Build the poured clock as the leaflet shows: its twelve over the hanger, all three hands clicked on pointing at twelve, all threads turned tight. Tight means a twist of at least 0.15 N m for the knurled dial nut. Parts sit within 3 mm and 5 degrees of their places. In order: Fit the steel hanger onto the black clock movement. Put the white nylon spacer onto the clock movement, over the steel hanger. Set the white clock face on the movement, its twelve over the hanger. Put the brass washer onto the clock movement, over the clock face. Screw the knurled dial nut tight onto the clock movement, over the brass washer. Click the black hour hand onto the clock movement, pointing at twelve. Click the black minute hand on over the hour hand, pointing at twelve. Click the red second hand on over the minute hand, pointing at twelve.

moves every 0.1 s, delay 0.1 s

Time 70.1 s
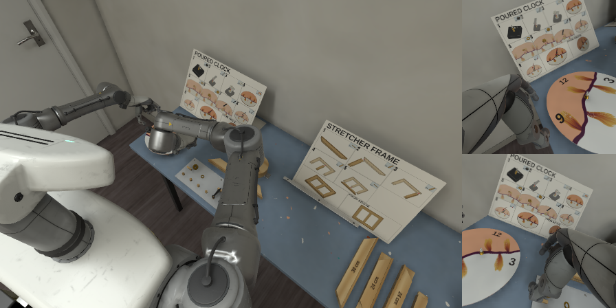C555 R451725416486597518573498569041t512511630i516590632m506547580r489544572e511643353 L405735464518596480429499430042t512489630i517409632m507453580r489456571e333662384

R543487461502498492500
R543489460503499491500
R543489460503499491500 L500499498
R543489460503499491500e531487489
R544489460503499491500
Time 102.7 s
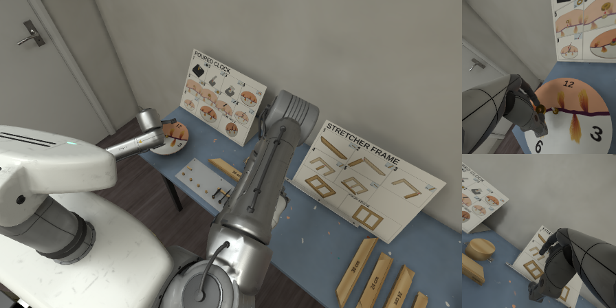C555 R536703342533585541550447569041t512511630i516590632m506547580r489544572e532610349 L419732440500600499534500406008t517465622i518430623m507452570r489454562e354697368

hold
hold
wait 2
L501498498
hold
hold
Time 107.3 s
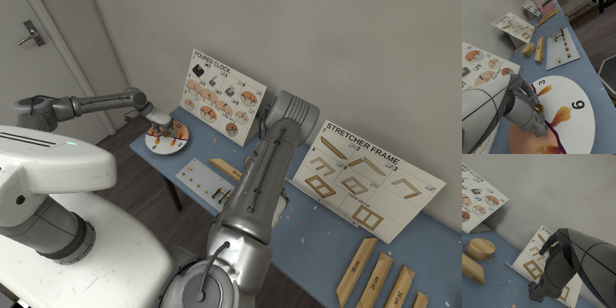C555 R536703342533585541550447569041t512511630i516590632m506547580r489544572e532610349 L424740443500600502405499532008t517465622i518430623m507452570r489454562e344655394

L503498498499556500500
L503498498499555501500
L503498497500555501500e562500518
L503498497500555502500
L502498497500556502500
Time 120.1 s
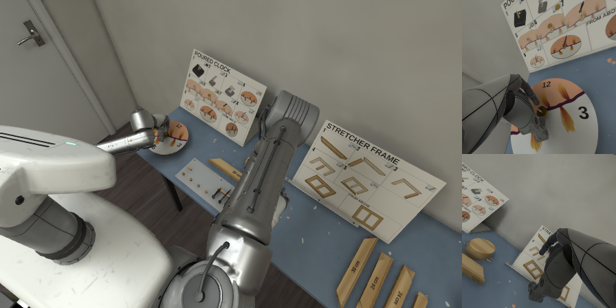C555 R536703342532585541550447569041t512511630i516590632m506547580r489544572e532610349 L424738443501600498494499400016t516472622i517427623m507453580r489457571e347693369

L502498498501443502500e571523503
L502499497500450502500
L502498498500462503500
L501497499500470502500
L501496501501473501500e561512488
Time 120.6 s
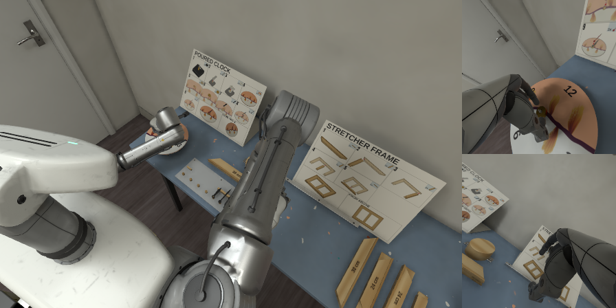C555 R537703342532585541550447569041t512511630i516590632m506547580r489544572e532610349 L424738442501600499574498433016t516472622i517427623m507453580r489457571e377704368

L500497501501469501500e588513475
L501500497500458502500e609499477
L502501496500449502500e607475495
L503503496499445503500e592457512
L502503497499444503500e570445528
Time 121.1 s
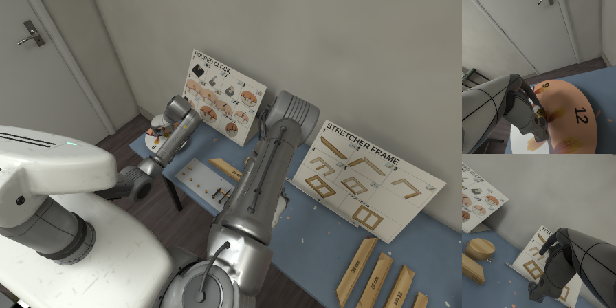C555 R537703342533585541550447569041t512511630i516590632m506547580r489544572e532610349 L424737443503600500600497494016t516472622i517427623m507453580r489457571e418704361

L502503497499444502500e548440539
L502501497500450502500e527445540
L503499497500471502500
L502498498500490501500
L500498498
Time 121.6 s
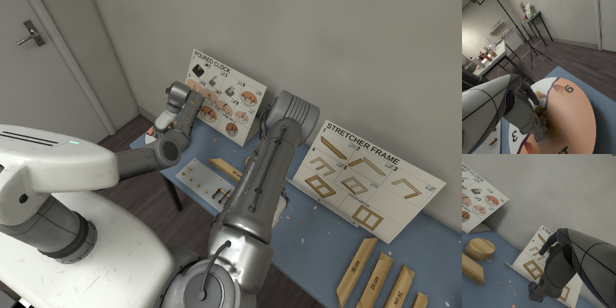C555 R536703342532585541550447569041t512511630i516590632m506547580r489544572e532610349 L425739443501600500571500571016t516472622i517427623m507453580r489457571e440681375

L500498498
Lt500497500i500502501
Lt501495500i501504501
L498499499t501495500i501505500
Lt501495500i501506500
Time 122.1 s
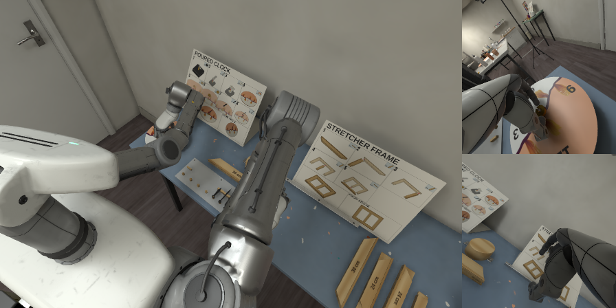C555 R537703342532585541550447569041t512511630i516590632m506547580r489544572e532610349 L425739442500600500570500571012t516469622i518429624m507453580r489457571e441680375

L499499498t501495500i500506500
Lt500498499i500501499
L500499498500502500500t501495498i501504497m500500499r500500499
L499499499500511500500t501491497i502508496m500500496r500500497
L499499499500523500500t501490497i502509496e493520485
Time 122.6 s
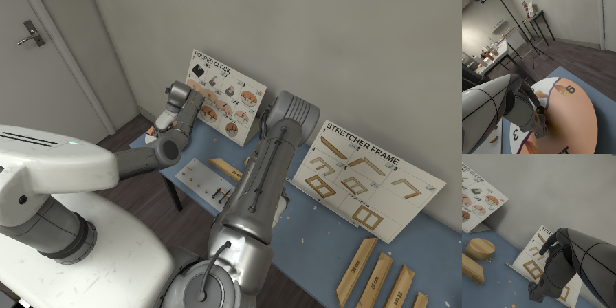C555 R537703342532585541550447569041t512511630i516590632m506547580r489544572e532610349 L425739442500600500571500571009t517467622i518432624m507453580r489457571e441681375

L498499499500538500500t501490497m500500496r500500497e481538473
L497499498500549500500t501490497i501509497m500500497r500500497e467549466
L498500499501555500500t501490497m500500497r500500497e452550467
L499501499500556500500t501491497i500506498m500500497r500500497e442545472
L499501499500556499500t501490497m500500497r500499497e440537475
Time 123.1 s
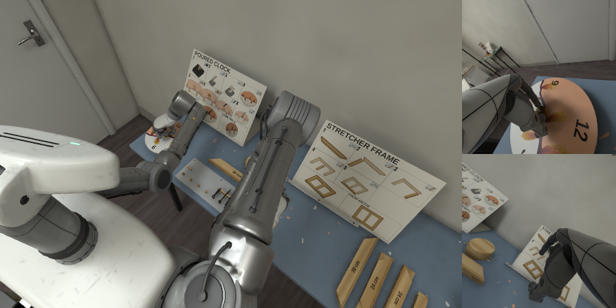C555 R537703342532585541550448569041t512511630i516590632m506547580r489544572e532610349 L424738442500600500599500510007t517467622i519434623m507453574r489457566e429700361

L498501499500556499500e443530476
L498501499500556499500t501490497i501507497m500499497r500499497
L498501500500555499500e432516487
L498501500500555499500e419507498
L498501499500556499500t500491497m500499499r500498499
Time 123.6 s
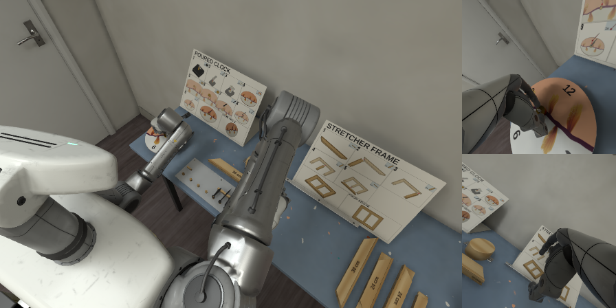C555 R537703342532585541550447569041t512511630i516590632m506547580r489544572e532610349 L424738442499600500563501422007t517466622i518433623m507452569r489455562e398714350

L498501499499556499500e429493503
L498501500499556499500
L499501500499555499500t500491497i501508497
L499501499500555498500t500490497
L499501499499555498500t500490497
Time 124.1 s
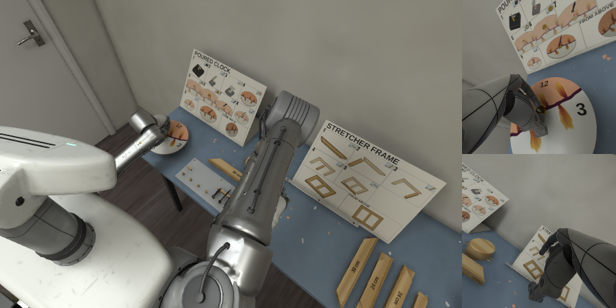C555 R536703342532585541550447569041t512511630i516590632m506547580r489544572e532610349 L424739443498600500469499405008t517466622i518433623m507451568r489453561e362709353

L499501500499556498500t500490497
L499501500499556499500t500490497m500500499
L499501500499555499500t500490497e489456544
L500501500499554499500t500490497
L500501499499555499500t500490497
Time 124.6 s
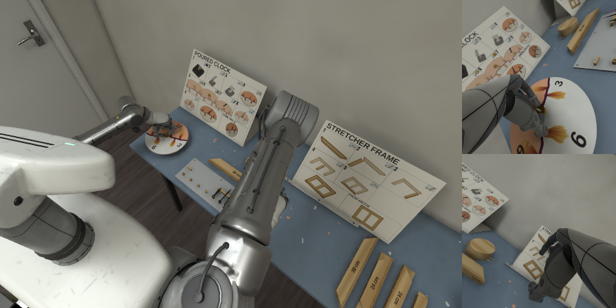C555 R536703342533585541550447569041t512511630i516590632m506547580r489544572e532610349 L424739443499600501404499474008t517466622i518433622m507451568r489453561e343687372

L500501499499555499500t500490497
L500501499499555500500t500490497
L500501498499556500500t500493498i501506499m500500501
L500501498500556500500t500495499i501504500m500501502r500501501
L500501498500556501500t500495498m500501504r500501503
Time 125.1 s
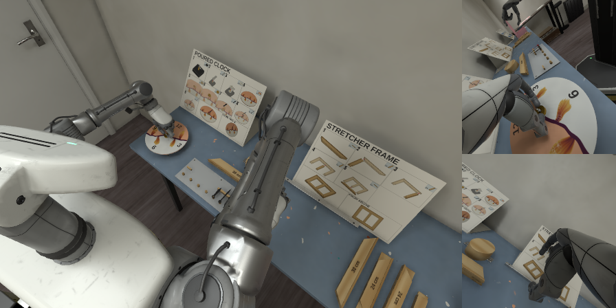C555 R536703342533585541550447569041t512511630i516590632m506547580r489544572e532610349 L425739443501600500432500573008t517466622i518433622m507451568r489453561e364673394

L500501498500555501500e552480524
L500501498500555501500e546473524
L500501499500555501500t500494499i500502501m500500502r500501502e538468520
L499501499501555501500e531469518
L499500499500549501500e523476512
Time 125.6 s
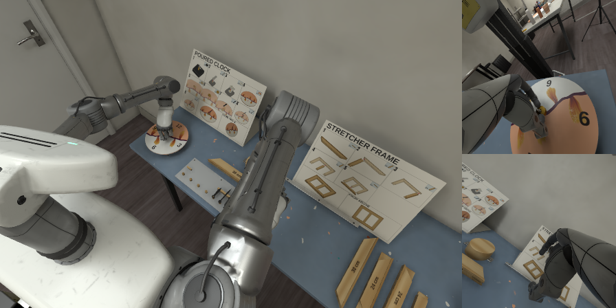C555 R536703342533585541550447569041t512511630i516590632m506547580r489544572e532610349 L425739442501600500513500599008t517467622i519434622m507452572r489455564e380663403

L499501499500530501500
Lt500494498i500502500
hold
hold
L500498499t500496499i500501500
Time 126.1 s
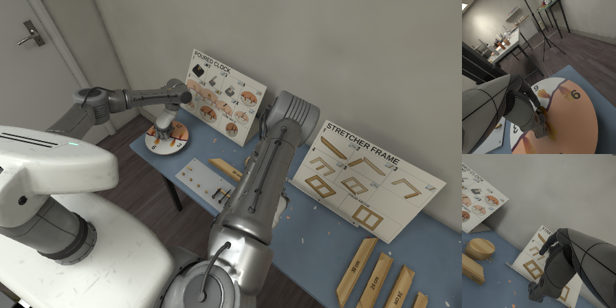C555 R536703342532585541550447569041t512511630i516590632m506547580r489544572e532610349 L425739442500600500556500583008t517467622i519434623m507452573r489455565e384656406

L500496499t500499500
Lt500501500i500499500
L500496499500496500500
L500497499501477500500t500502500i500498500
L500498499501457500500t499504500i499495500m500500503r500501503
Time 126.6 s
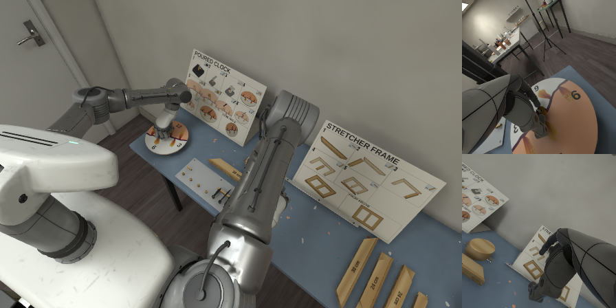C555 R536703342532585541550447569041t512511630i516590632m506547580r489544572e532610349 L425738442500600499554500584009t517468622i519433623m507452573r489455565e384656406

L499499500500446500500t499504500i499494501m500501505r500501504e483502497
L499499500500443500500m500500505r500501504
L499498500500442499500m500500504r500500503
L499498499500442499500t500501500i500499500r500500502e452501488
L499498499500442499500
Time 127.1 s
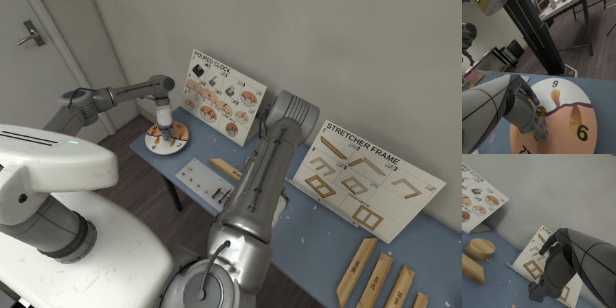C555 R536703342532585541550448569041t512511630i516590632m506547580r489544572e532610349 L425738443499600500469499595016t516472622i518427624m507453579r489457570e371657404

L500498499500442499500r500500501
L500498499501443498500e448492480
L499498500502444498500
L499498499501448498500
L500498498501454498500e471495483
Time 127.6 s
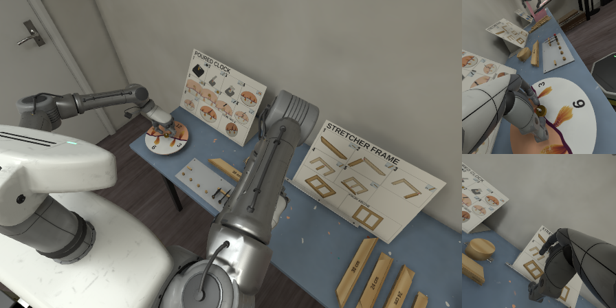C555 R536703342532585541550447569041t512511630i516590632m506547580r489544572e532610349 L424738443498600500403498523017t516472622i518426623m507453580r489456571e344653395

L502498497501457498500e476518476
L503499496501457498500e482549464
L502499496501455499500e491566458
L499499498502450500500e504568459
L499499499502445500500
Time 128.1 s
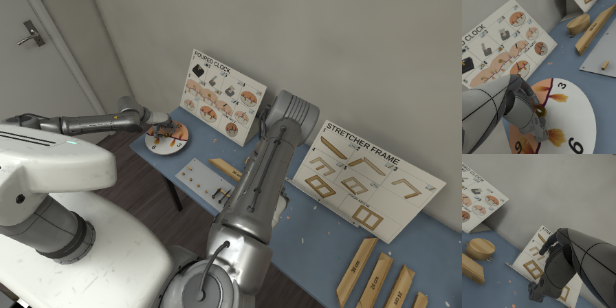C555 R536703342532585541550447569041t512511630i516590632m506547580r489544572e532610349 L424738442499600498415498447017t516472622i518426623m507453580r489456571e333667381

L500498500502442500500
L501498499502442501500
L502499498502442502500
L502499498501442502500e563537495
L501499499501442502500
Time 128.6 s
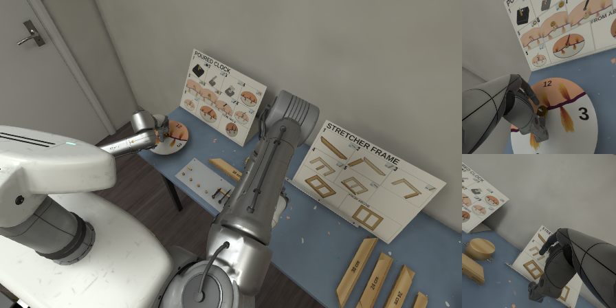C555 R536703342532585541550447569041t512511630i516590632m506547580r489544572e532610349 L424738442501600499498499400017t516472622i518426623m507453580r489456571e349695367

L501499499501443502500
L502499497500452502500e561512506
L502498497500464503500
L501497499500471502500e543503503
L501497500501473501500e564510486
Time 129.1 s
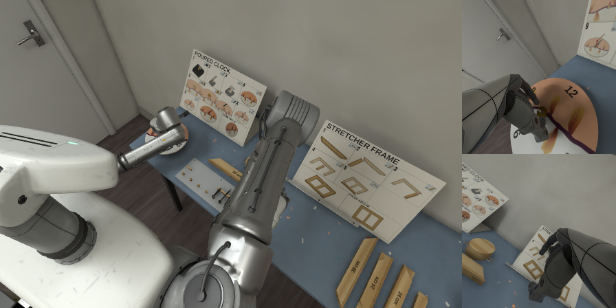C555 R537703342532585541550447569041t512511630i516590632m506547580r489544572e532610349 L424738442501600500576499435017t516473622i518426623m507453580r489456571e378705367

L501497500501467501500e591509477
L501499498500457502500e608493482
L502502496499449502500e604471499
L503504496499445502500e588454516
L503504496499444503500e565444531
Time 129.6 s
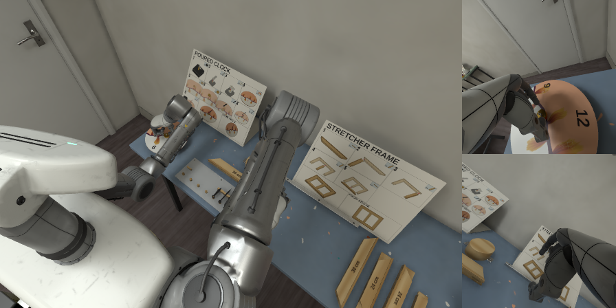C555 R537703342532585541550447569041t512511630i516590632m506547580r489544572e532610349 L423737443502600500600498498017t516473622i518426623m507453580r489456571e420703361

L502503497499443503500e543439541
L503501497500454502500e523449538
L504499497500476501500
hold
hold
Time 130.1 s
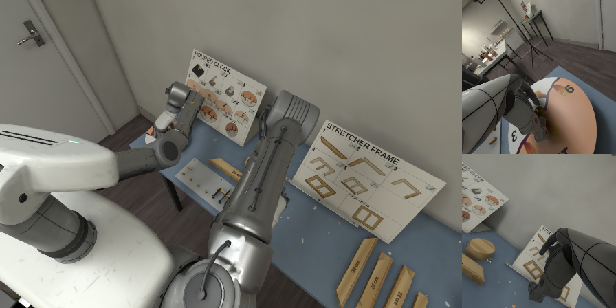C555 R536703342532585541550447569041t512511630i516590632m506547580r489544572e532610349 L424739442500600500570500571017t516473622i518426623m507453580r489456571e440681375

L500498499500500500500
Lt500497500i500503500
Lt501495500i501505500
L499500499t501495500
Lt501495500i501505500
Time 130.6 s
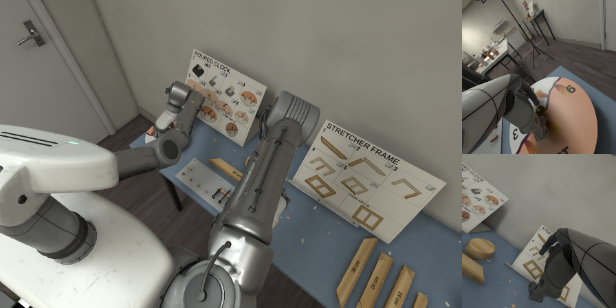C555 R537703342532585541550447569041t512511630i516590632m506547580r489544572e532610349 L425739442500600500570500572013t516470622i518429624m507453580r489456571e440680375

Lt500499500i499500500
Lt500497499i500503499r500500499
Lt501493498i501507497m500500497r500500497
Lt501490497i502510496
Lt501491497m500500496r500500497
Lt500492498i501507498m500500497r500500497
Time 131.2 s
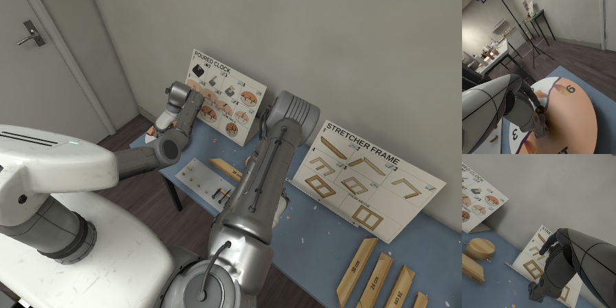C555 R537703342532585541550447569041t512511630i516590632m506547580r489544572e532610349 L425739442500600500570500572008t517467622i518432623m507453577r489456569e440680375

Lt500495499i500504499m500500497r500500497
Lt500495499m500500497r500499497
L499499499500504500500t500495499
L499499499500513500500e497510493
L499500499500526500500e491525482
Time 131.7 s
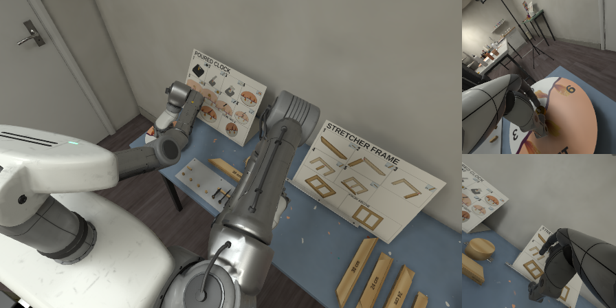C555 R537703342532585541550447569041t512511630i516590632m506547580r489544572e532610349 L425739442500600500571500570008t517467622i518432623m507453573r489456564e440681375

L498500499500541500500e480540471
L498500498500551500500e466549466
L498500498501555500500e449550468
L499501497500556500500e441545471
L499502498500556499500t500495498i500503499m500500501r500500501e440536475
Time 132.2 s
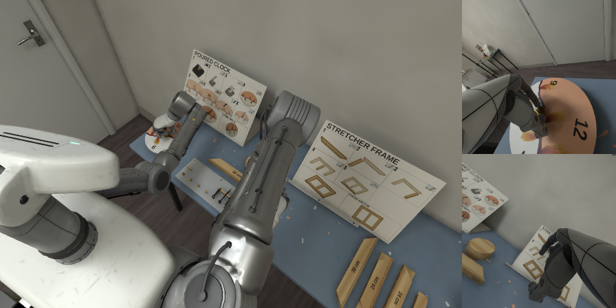C555 R537703342532585541550448569041t512511630i516590632m506547580r489544572e532610349 L424739443500600500600500507008t517467622i518433623m507453572r489455564e427701361

L499502498499556499500t500495499
L499502499500556499500t500496499e443522478
L499501500500556499500t500496499e427514490
L499502500500556499500t500496499e419506498
L498502499500556499500
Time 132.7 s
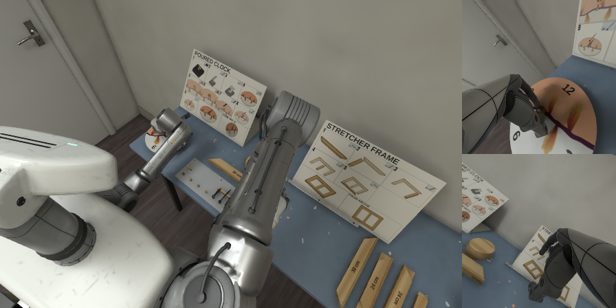C555 R537703342532585541550447569041t512511630i516590632m506547580r489544572e532610349 L424739443499600500560501420007t517466622i518433623m507453573r489455565e396714350

L498501499499556499500e430491503
L499501499499556499500t500496500
L499501499499556499500
L499501499500556498500t499496499
L499502499500555498500t499497499
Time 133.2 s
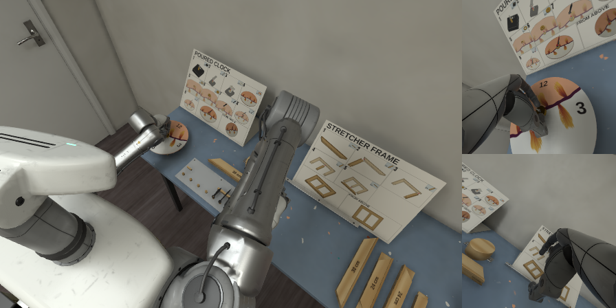C555 R536703342532585541550447569041t512511630i516590632m506547580r489544572e532610349 L424739443498600500466499406007t517466622i518433623m507453573r489455565e360709354

L499502499499555498500t499497499
L499501499499556499500t499497500e474451544
L500501499499555499500t499497500i501504499
L500501499499555499500t499497500e511465543
L500501499499555499500t499497500
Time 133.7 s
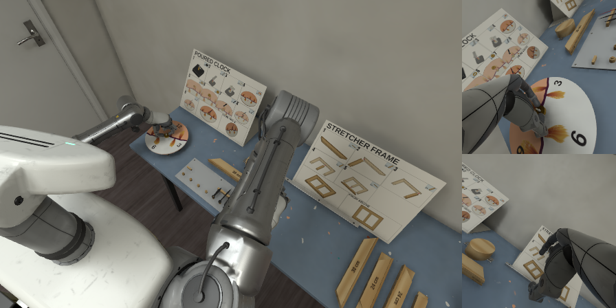C555 R536703342533585541550447569041t512511630i516590632m506547580r489544572e532610349 L424739443499600501403499477007t517466621i518432623m507453573r489455565e343686373

L500501499499556499500t499497500
L500501499499556500500t499497500
L501501498499556501500t499497500
L501501498499555501500t499497500
L500501498499555501500t499497500e555482527
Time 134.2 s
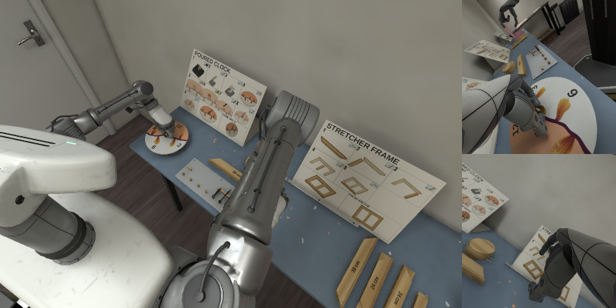C555 R536703342533585541550447569041t512511630i516590632m506547580r489544572e532610349 L425739443500600501427500568007t517466621i519432623m507453573r489455565e360674392

L500501498499556501500t499497500
L501500498500556501500t499497500e544474521
L501500498500556501500t499497500e536468520
L499500498500556501500t499496500e529469517
L499500498500546501500t499496500
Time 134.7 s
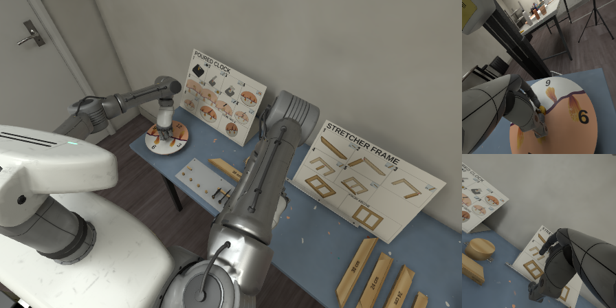C555 R536703342533585541550447569041t512511630i516590632m506547580r489544572e532610349 L425739443501600500517499599007t517466621i519433623m507453573r489455565e380663403

L499500498500525501500t499496500
Lt499496499
Lt499496499
L500501499t499496499
Lt499496499
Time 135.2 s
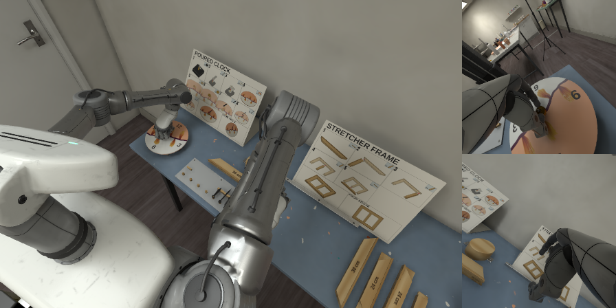C555 R536703342532585541550447569041t512511630i516590632m506547580r489544572e532610349 L425739442500600500555500583007t517466622i519433623m507453573r489455565e384658406

Lt499496499
L500500499t499498500i500502500e507497502
L500497499t500499500i500501500e505493503
L500496499t500501500i500499500e504493503
L500496498
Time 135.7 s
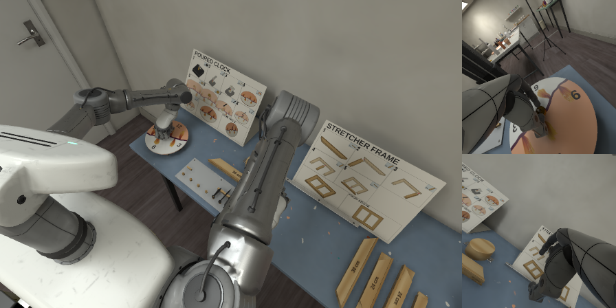C555 R536703342532585541550447569041t512511630i516590632m506547580r489544572e532610349 L425739442500600500555500583007t517466622i518433623m507453573r489455565e384656406

L500497498500490500500t500502500i500498500e504497501
L500498499500469500500t499505500i499495500m500500503r500501503
L500498500500451500500i499495500m500500505r500501504e490501498
L499499499500444500500i499496500m500500505r500501504
L499499499500443499500m499500504r500500503
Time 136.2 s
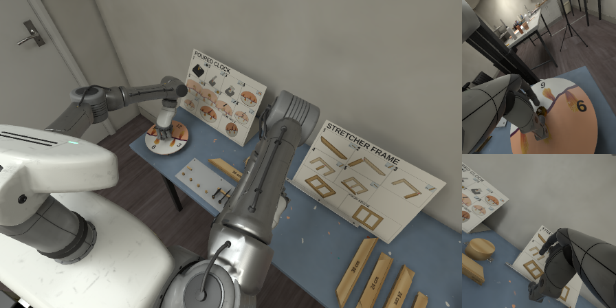C555 R537703342532585541550447569041t512511630i516590632m506547580r489544572e532610349 L425738442499600500520500598014t516471622i518428623m507453576r489456568e381655406

L499499499500442499500r500500502
L499498499500442499500m500500501
L500497499500443499500r500500501
L499497499501443498500e447495482
L499498499501443498500
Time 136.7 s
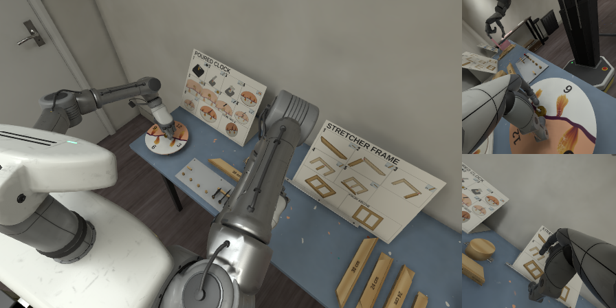C555 R536703342532585541550447569041t512511630i516590632m506547580r489544572e532610349 L424739443498600500427499569016t516472622i517426623m507453580r489457571e358656401

L499499499501445499500
L500499498501451499500
L501498497501457498500e474498484
L502498496501459498500e477525474
L503499496501459498500e483556462
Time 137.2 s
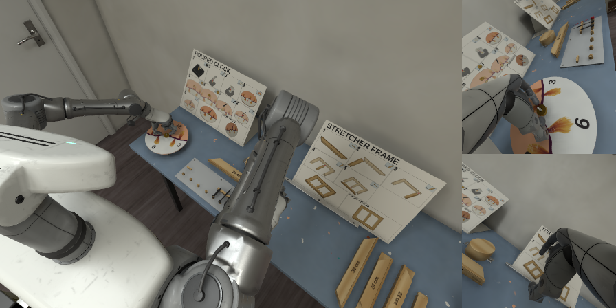C555 R536703342532585541550447569041t512511630i516590632m506547580r489544572e532610349 L424738443498600499401498485016t516472622i517426623m507453580r489456571e337651392

L501500497502456499500e493571456
L499499498502450500500
L499498499502445500500
L500499499502442501500
L501499499502442501500
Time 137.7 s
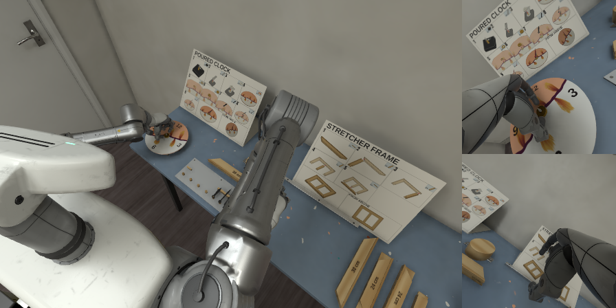C555 R536703342533585541550447569041t512511630i516590632m506547580r489544572e532610349 L424738443500600498444498417016t516472622i517426623m507453580r489456571e336680373

L502499498502442502500
L501499498501442502500
L501499498501443502500
L501499497501444502500e569518504
L502499497500454503500
